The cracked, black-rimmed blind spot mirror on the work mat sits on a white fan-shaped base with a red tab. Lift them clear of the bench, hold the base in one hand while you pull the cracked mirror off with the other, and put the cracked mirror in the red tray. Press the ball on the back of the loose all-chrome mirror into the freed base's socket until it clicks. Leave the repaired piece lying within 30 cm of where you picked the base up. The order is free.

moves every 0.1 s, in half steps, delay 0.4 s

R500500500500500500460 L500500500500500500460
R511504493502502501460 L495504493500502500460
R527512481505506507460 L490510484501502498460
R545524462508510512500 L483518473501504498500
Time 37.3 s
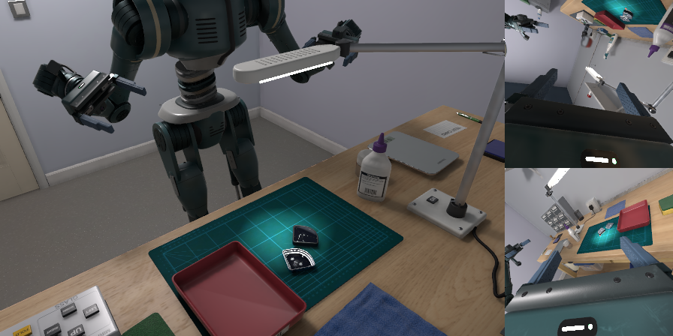C533 R432578429590519461457537418110e388610513 L547569491450510414586515451110e548609592

R564534449511512517500 L474526463503508500500
R573538441513514519500 L470530454503508500500
R574538440513516519500 L470530454504508498500
R576538441513516519500 L470530454504508498500
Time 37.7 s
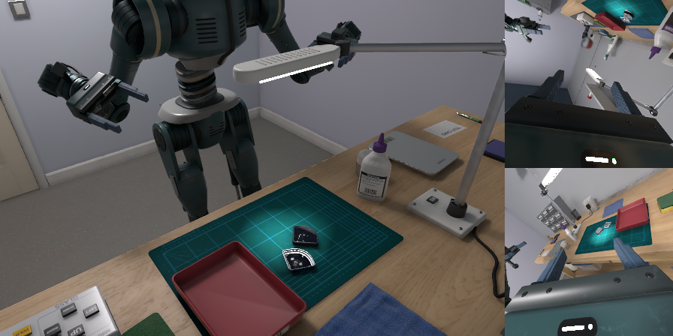C533 R436580426588523459453538420083e388610512 L546571489449510415585514450083e548609591

R576538441514516517500e522512399 L472530456503508497500
R576538441516516519500e536512395 L471530457503508497500
R576538441515516520500e546506395 L471530457503508500500
R574538442515516520500e555502400 L472530456503508500500
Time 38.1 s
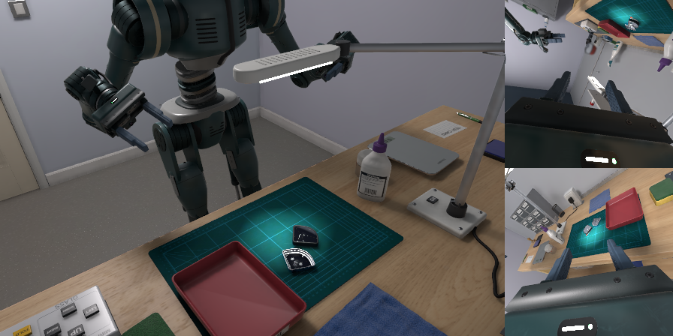C533 R453589414579540454440537429066e385611498 L539577479443513419582515445066e549611584

R576540441515514520500e567498405 L470530454504508498500
R576540441515514520500 L469530456504508498500
R574538442515516520500 L471530457503508497500
R576538444515516520500 L472530456503508497500
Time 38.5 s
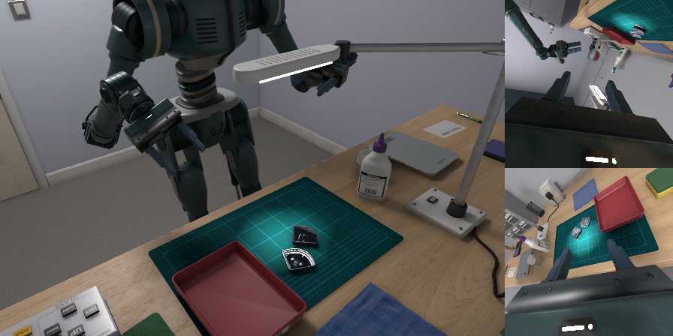C533 R469597401567555450427535441066e392614475 L533584469438515423579516440066e548612575

R579538443516514519500e582474430 L472530456503508500500
R578538448516514519500e566456425 L471530457503508500500
R574540452515514520500e558442421 L471530457504508498500
R569544459516516521500e564438431 L472528456503506497500
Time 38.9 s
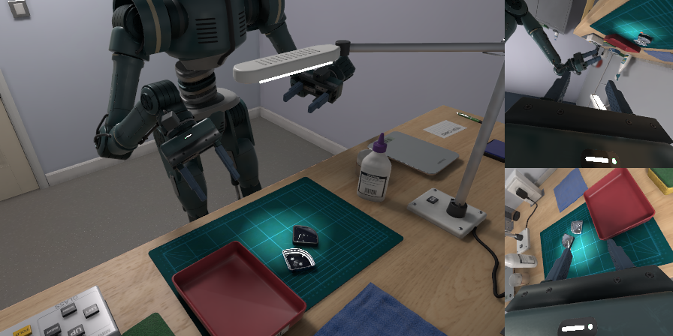C533 R486606388551570450416529453066e408612456 L526591459434518427575515435066e547613566

R567546467518518523500e573436441 L472530456503506497500
R565546476518518525500e585432451 L472530456504508498500
R562548479518518525500e598430465 L471530457504508498500
R555540481516516521500e596430479 L474524463501506498500
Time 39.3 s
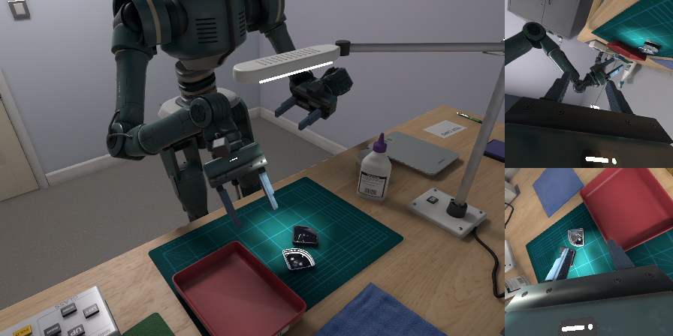C533 R502615376534582454408520466066e424603440 L520597449429520432571517431066e545613556

R543530486513514516500e583440491 L482518472501504498500
R526516493508508509500e554460498 L489512483501504498500
hold
hold
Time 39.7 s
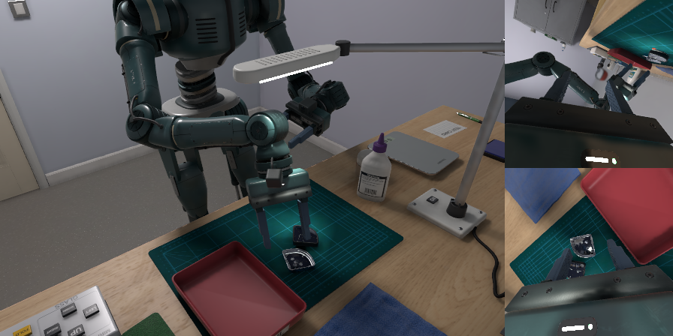C533 R514624371515591461402507480066e442589429 L514603441426522437567517428066e542612547

R499502502500500500500 L499500502
hold
R500504500500498500500
R501506498500496500500
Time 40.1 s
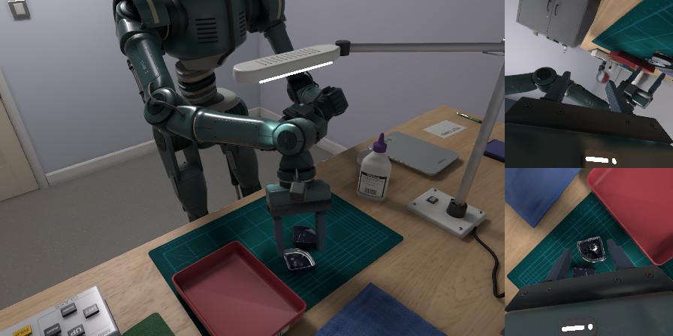C533 R520628369505594466401500486066e454580428 L511606436424523439565517426066e541611542

R501510498500494500500e495496496
R501512498500492500500e492494494
R500510497500494500500e494496495
R500510500500496500500
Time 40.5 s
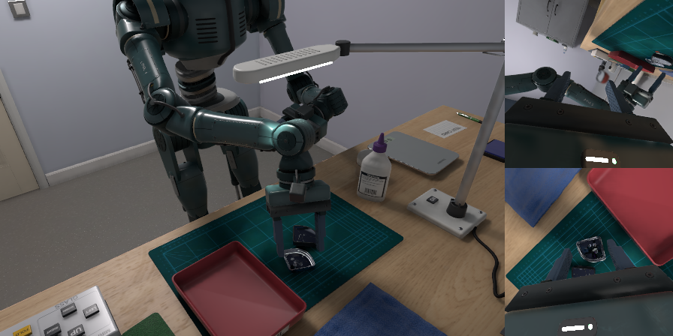C533 R520628369505594466401500486066e454580428 L511606436425523439565517426066e541611542

R502510501
R502512501500498500500
R500512500e500496497
R500512500e498492496
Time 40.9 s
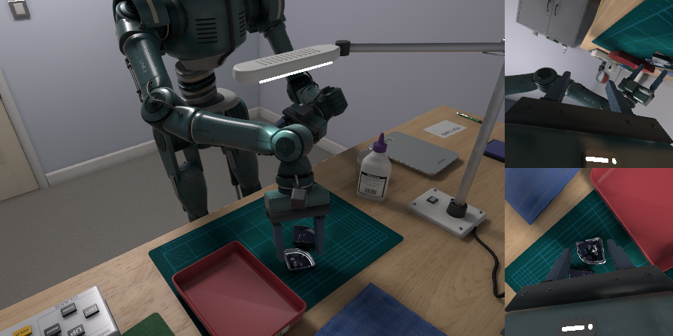C533 R520631368506594466402500481066e453579427 L511606436425523439565517426066e541611542

R500510500
R500510500
R500512500
R500512500
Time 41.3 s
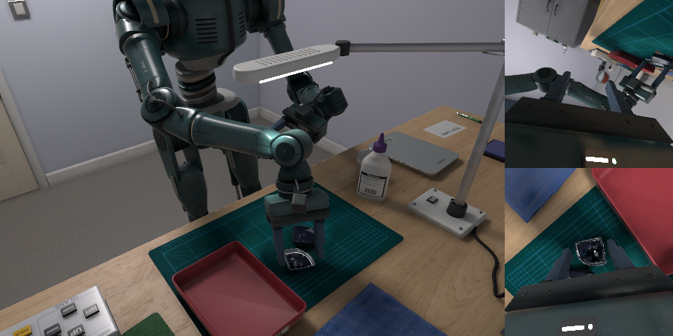C533 R520633368507594466402500480066e453579427 L511606436425523439565517426066e541611542

R500512500
R500500500
hold
hold
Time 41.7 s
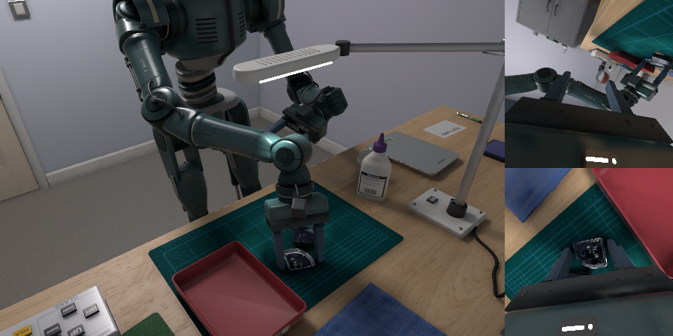C533 R520636368507594466402500480066e453579427 L511606436425523439565517426066e541611542

hold
hold
hold
R500498500500500500460
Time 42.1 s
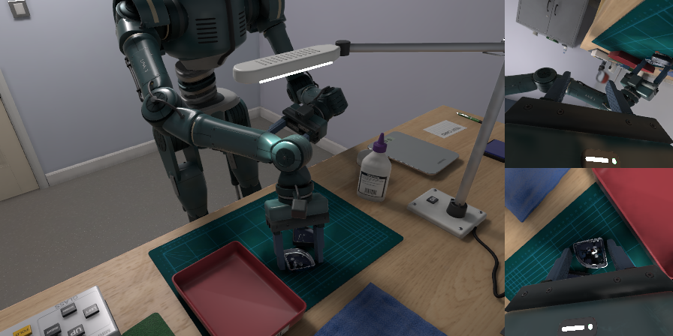C533 R520636368507594466402500480066e453579427 L511606436425523439565517426066e541611542

R500496500500500500460
R500498500500500500460
R500500500500500500460
R500500500500500500490
R500500500500500500490
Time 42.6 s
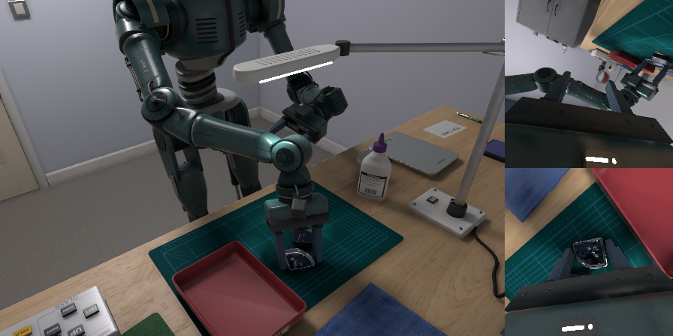C533 R520636368507594466402500480055e453579427 L511606436425523439565517426066e541611542

R500500500500500500490
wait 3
R500484500 L501500498
R499468502 L502500494501502498500
R497454510503498497500 L505500491
R492448525505494497500 L506500490501502498500
R483454554509486495500 L506500487501502498500
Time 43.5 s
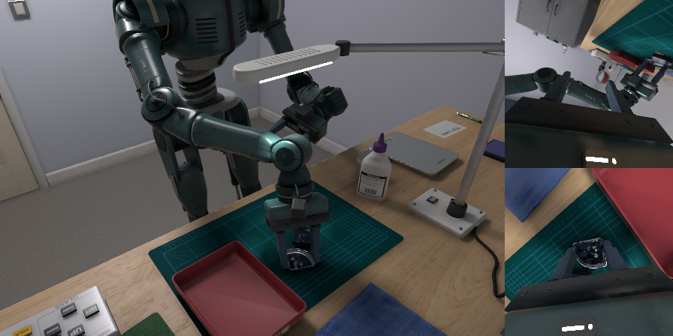C533 R520636368507594466402500480052e453579427 L511606436425523439565517426066e541611542

R476466579513478490500 L506500487503502497500
R471472591516476490500 L505502488503502497500
R471472593517476489500 L506500490501504498500
R473472595517476489500 L507502488501504498500
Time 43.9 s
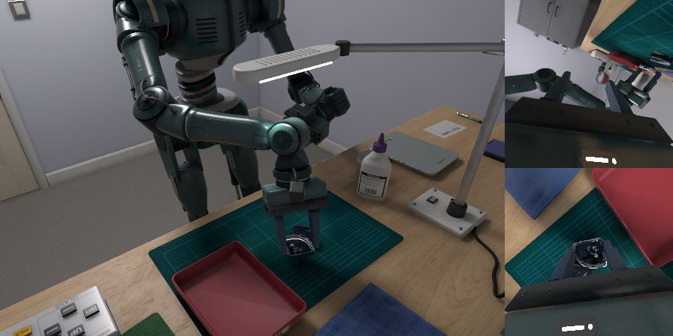C533 R519626371509594468403502478052e449578425 L512606435424525440564517425066e542609540

R471472596519476490500 L506500487503502497500
R470472595519474490500 L505500488503502497500
R472472592516476490500 L507500488501502498500
R478478576512480492500 L506500490501502498500
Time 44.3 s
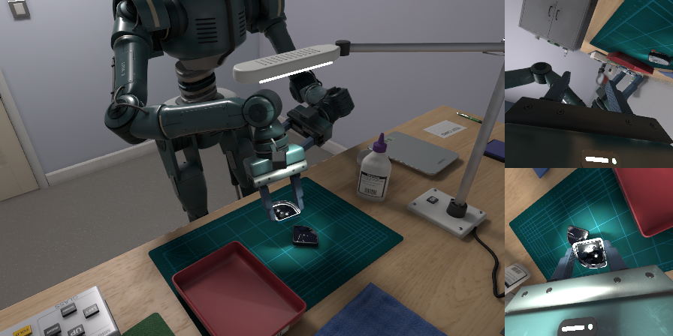C533 R514619390521596480408512462052e433582423 L513606432423527442563517424066e543607536

R483486554511486493500 L505500494
R491492529508492496500 L503500497
hold
hold
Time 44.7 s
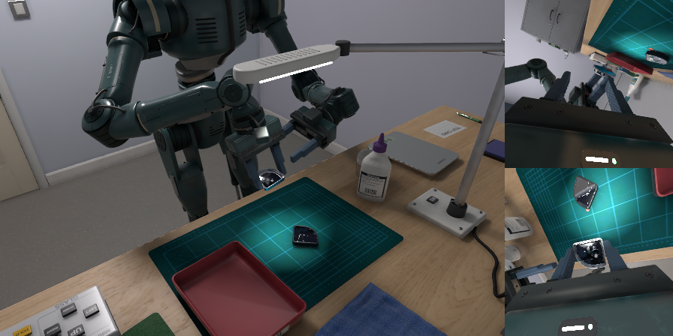C533 R508613410531595496418525448052e421584424 L515606429422529444562517423066e544604533

hold
L490502497
L479502490
L464508480501500498500
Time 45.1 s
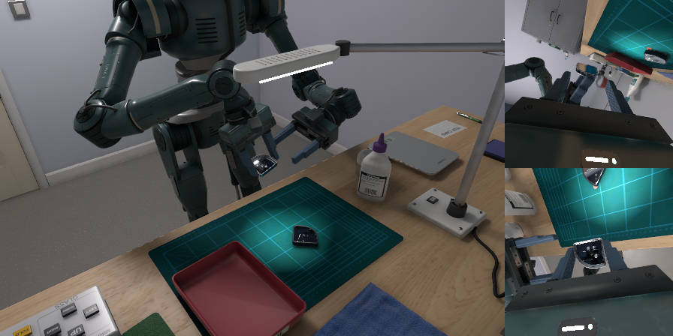C533 R506611418534594504423530444052e417584425 L515606428422529444561517423066e545603531

L454514471
L447518466
L451518464
L464514475
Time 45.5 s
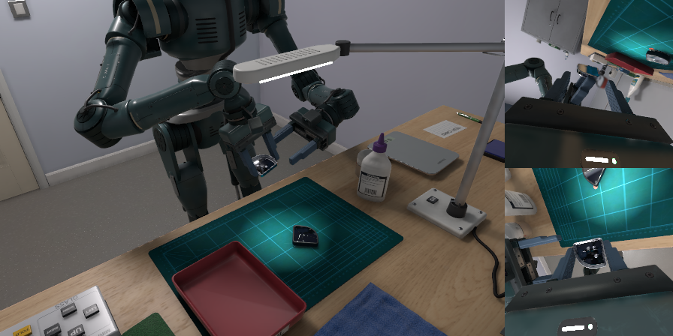C533 R506611418534594504423530444052e417584425 L513606427422529444561517423066e544604531

L480508486
hold
L498500499
L500500500500498500460
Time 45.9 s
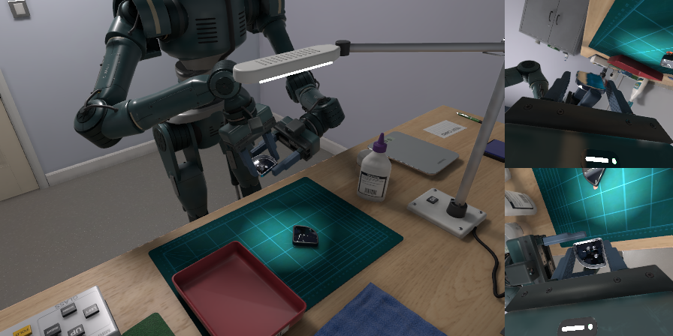C533 R506611418534594504423530444052e417584425 L502610420422530445561517423066e538603525

L500500500500500500460
L500500500500500500460
L500500500500500500460
L499500502500500500490
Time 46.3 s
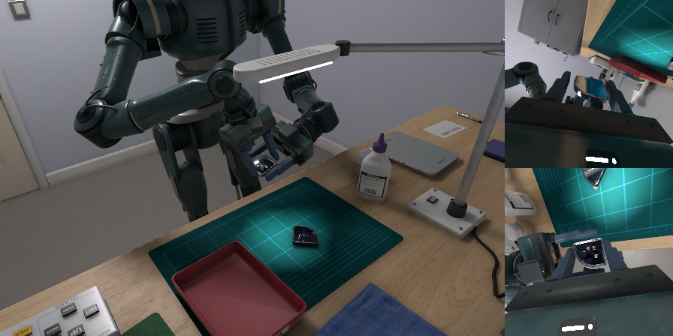C533 R506611418534594504423530444052e417584425 L500611418422530445562517423066e536602523

L499500502500500500490
L499500502500500500490
hold
hold
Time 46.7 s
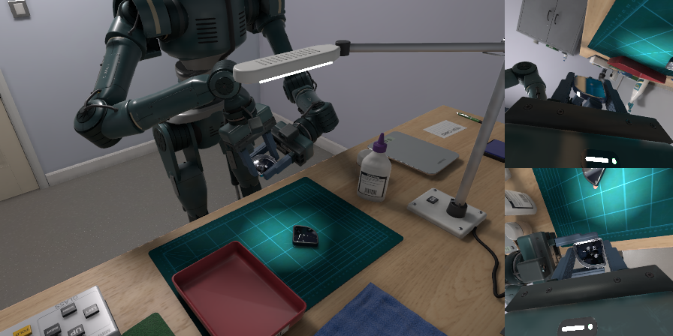C533 R506611418534594504423530444052e417584425 L500611418423530444562517423052e536602523

hold
hold
R501500498500500500514
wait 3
R498494499
R497482495
R496466489
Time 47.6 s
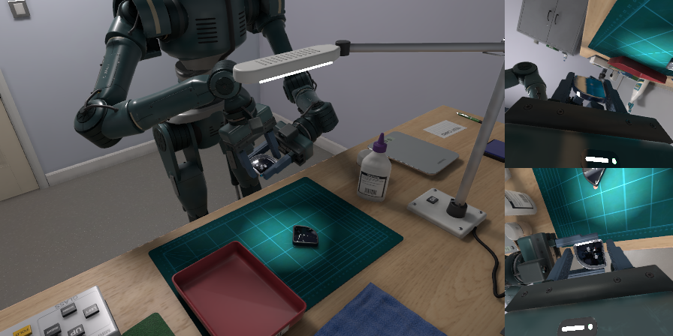C533 R506611418534594504423530444066e417584425 L500611418423530444562517423052e536602524

R494454485e506488492
R490458487 L501500498508498506500
R491472495 L501500498521492515500
R492484501502500501500 L500498500539484528500e491504498
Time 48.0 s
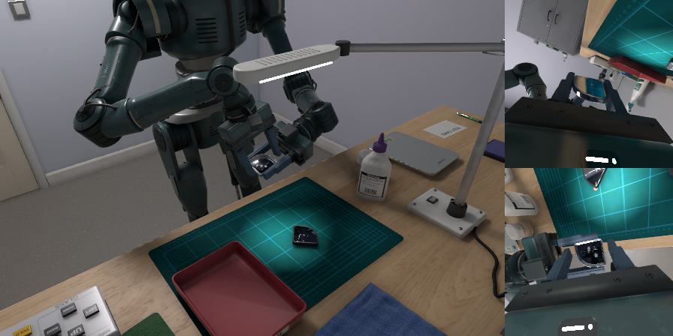C533 R505608417534594504423530444066e417583424 L500611418423530444562517423052e536602524

R492490506 L500498500556478542500
R492494509502500501500 L500500500571472552500
R491494508503498503500 L500500500580468557500
R492494506 L499500502583468559500
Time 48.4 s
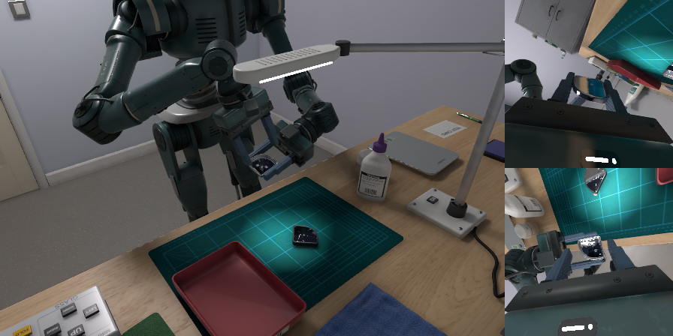C533 R504600415534594504423530444066e418581423 L500611418423530444563531429052e536602523

R495496506502500501500 L499500502582466561500e490504499
L498500499583466562500
R499500502 L498500499585466561500
L500500500585466561500
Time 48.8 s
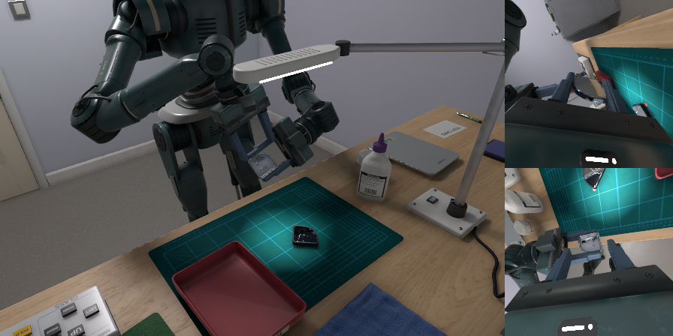C533 R502598417532594506423530444066e418580422 L500611418423530444551582474052e535603523

L502500501582468561500e490504499
R502502501 L500500500582468561500
R502508501 L500500500585468561500
R503516505 L500500500583468559500
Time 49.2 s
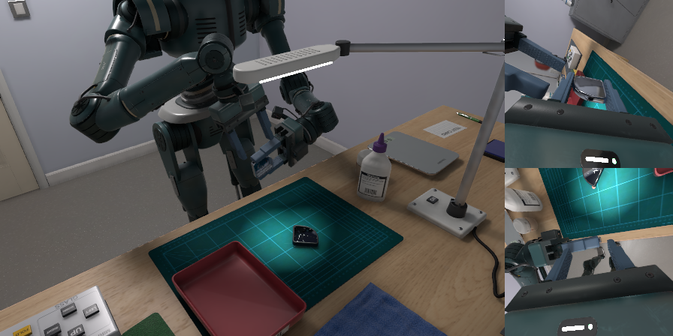C533 R501598417532595507422530444066e417580422 L500611418423530444506591541052e533603523

R504524508 L500500500580468557500e488502498
R502526510 L500500500568472549500
R502522510 L500500500550480537500
R503514505 L500500500530488523500
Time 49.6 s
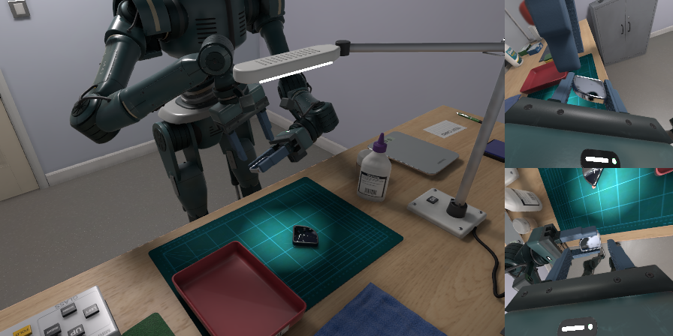C533 R501599418532595506422530445066e417580422 L500611418422530445458541581052e532604523

hold
R500502500 L500500500503498503500
hold
L500500500
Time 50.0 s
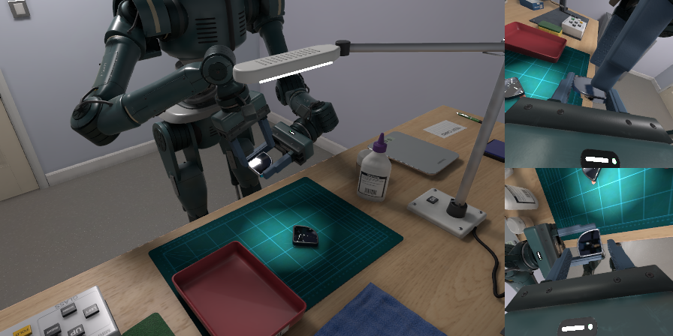C533 R502604420532595506422530444066e416582424 L500611418423530444439486578052e530604523

R499504502
R499510504
R502518507502500501500
R502524510
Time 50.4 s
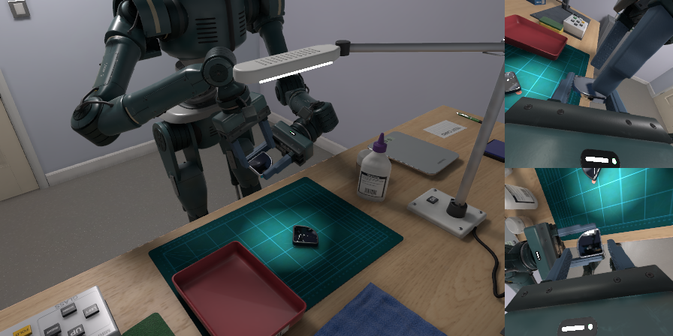C533 R502605420532595506422530444066e416583424 L500611418423530444438482576052e530604523

R502524510
R501518508
R502512504
R502506501
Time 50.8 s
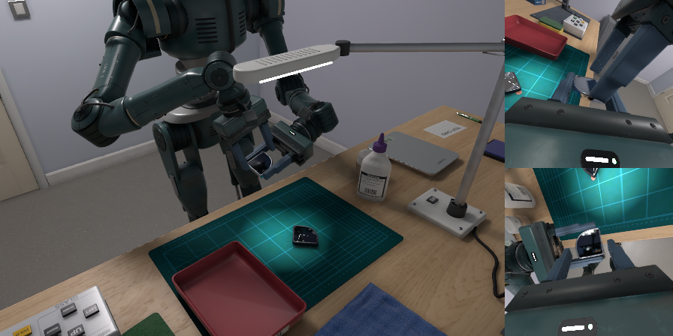C533 R502608421531595507422530445066e416583424 L500611418423530444438482576052e530604523

hold
hold
R500498500500500500460
R500498500500500500460
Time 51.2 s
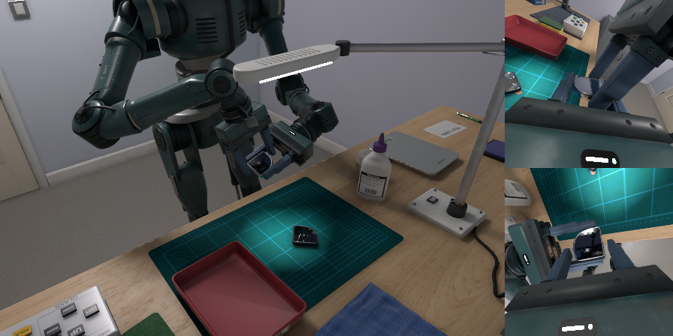C533 R503611422531595507422530445066e416585425 L500611418423530444438482576052e530604523

R500500500500500500460
R500500500500500500460
R500500500500500500490
R500500500500500500490
R500500500500500500490
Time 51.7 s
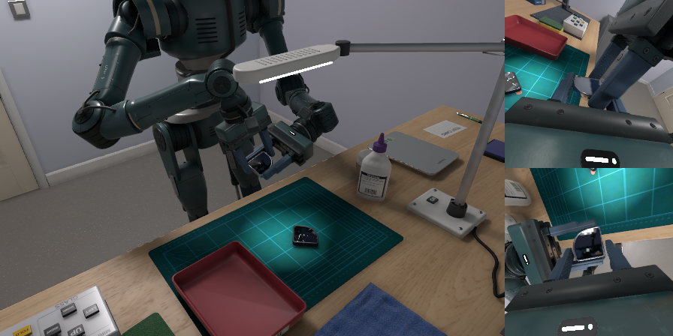C533 R503611422531595507422530445055e416585426 L500611418423530444438482576052e530604523

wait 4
L500500500500500500514
hold
hold
hold
R500496497 L506496505500502500500
R497486495 L518492513
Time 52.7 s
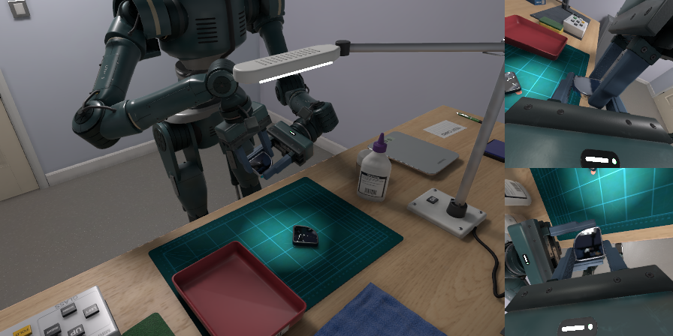C533 R503611422531595507422530445052e416585426 L500611418423530444438482576054e530604523

R494486485497496500500 L535486524502502501500
R493498474490492502500 L549480538503504500500
R488520461483488504500 L552474541503508500500
R484542450478484505500 L546476536506510502500
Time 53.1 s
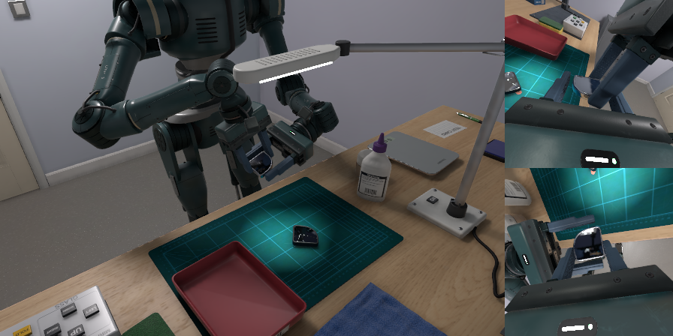C533 R503611422531595507422530445052e416585425 L500611419422530445438482577066e530604523

R482556443475480505500 L535478530507516504482
R484560442472478505500 L525480523510522503500
R485558446472480505500 L517482520512524505500
R487558453476484503500 L514484517512524505500
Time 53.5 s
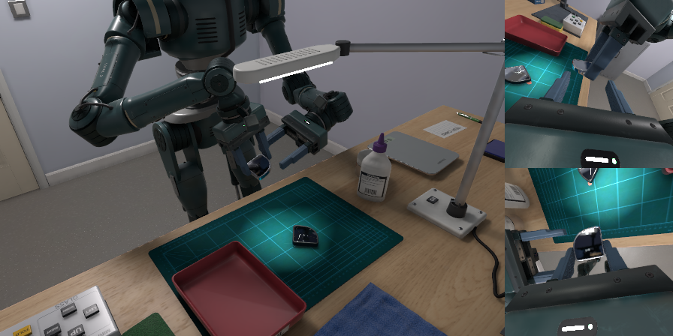C533 R501611417530596502425525438052e415583424 L510606426421531448441481578066e537604527

R490554468485490503500 L514482517513524503500
R494550485492494501500 L515480520512524502500
R498538496497498500500 L513484519510520503500
R502524501 L510488513509516502500
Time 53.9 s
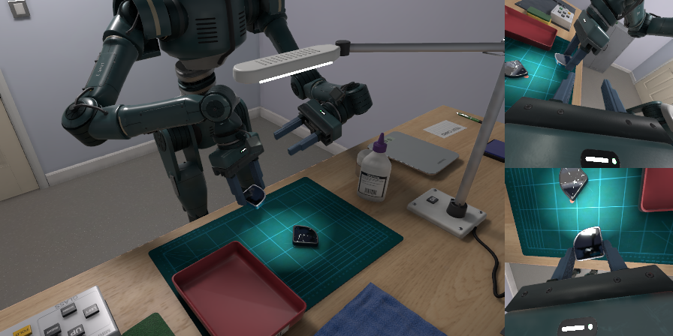C533 R497624404526596487435508424052e410583425 L516602432413532462454474585048e543598523

R502512501500500500513 L506492508504510501500
L503496503502504501500
hold
R500500500 L500500500
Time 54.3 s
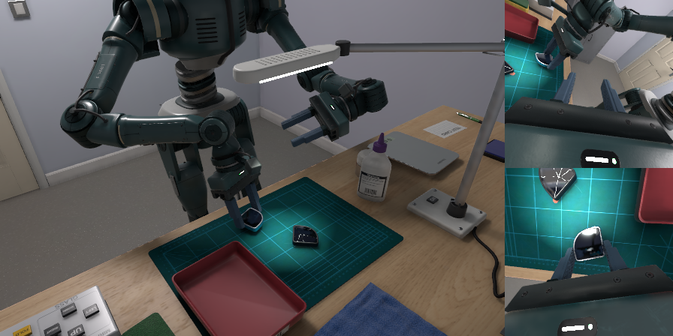C533 R496634400526595482440501420052e409585427 L519598436407532480469465589048e547590517

hold
hold
hold
R500498500
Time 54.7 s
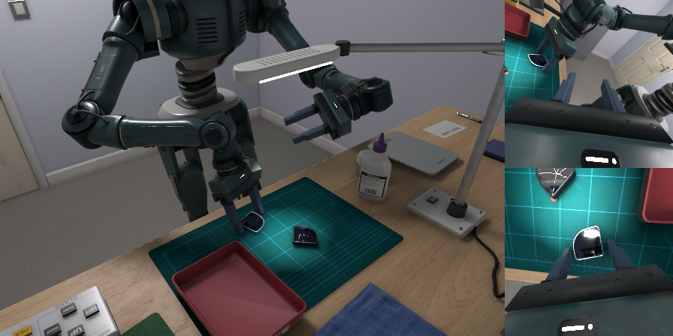C533 R496636400526595481440501420065e409586427 L520597437406532486474463589048e547587515

R500486500 L502500501500502500500
R501472498500502500500 L503498503
R511468493500512500500 L502494504503504500500
R522472487500520500500 L503494505504506501500
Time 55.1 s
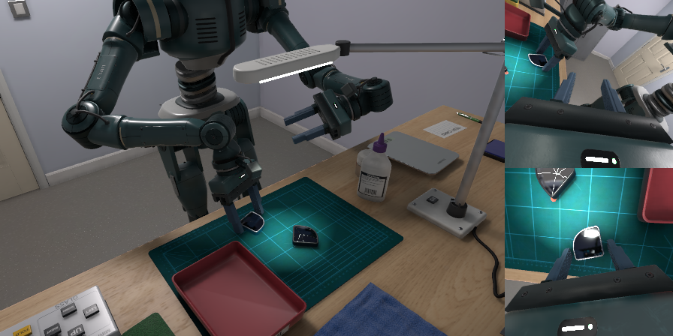C533 R496636400526595482440501420065e409586427 L520597437406532486474463589048e547587515

R531482485500526500500 L503494505504506501500
R537492481499532502500 L505494507503506500500
R538496480497536500500 L505494507502506501500
R538496480498536499500 L505496507503506503500
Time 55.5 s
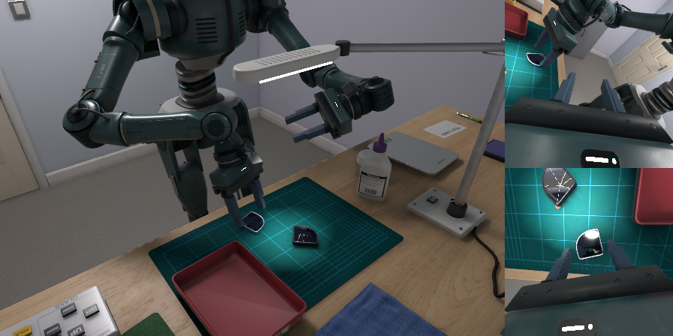C533 R498630399525595480435501424065e410585426 L520596437406532488476462589048e548586515

R538496480500536500500 L503494505504506501500
R537496481500534500500 L503494505503506500500
R535496480497534500500 L503494505502506501500
R535496480497534500500 L505494507502506501500
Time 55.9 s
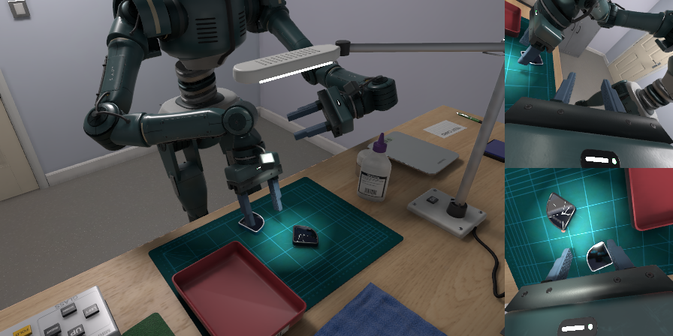C533 R505629395519595474418500442065e421587426 L521595439405531493480460589048e548583513

R537496481498534499500 L505494507503506500500e508484496
R540496481498534499500 L505494507504506501500e509482495
R537496481500534500500e561474502 L505494507504506501500e505482494
R535496483500534500500e558464499 L503494505502506501500e502484494
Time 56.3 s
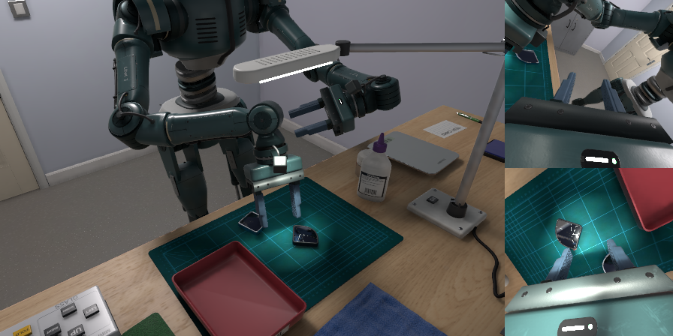C533 R513628390511595469406500466065e434587426 L522594440405531498485458589048e548580512

R528496485497528500500e547468500 L502494504502504501500
R521498491497518500500e534478503 L502496504503504500500
R512498495498510499500
L500500500500500500500
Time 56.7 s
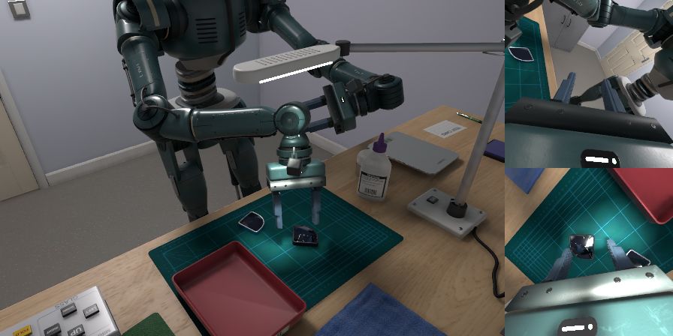C533 R521627386503594467400500492065e448584428 L523593442405530504489455589048e550577510

hold
hold
R497512497500506500500
R495526496500512500500e504500501
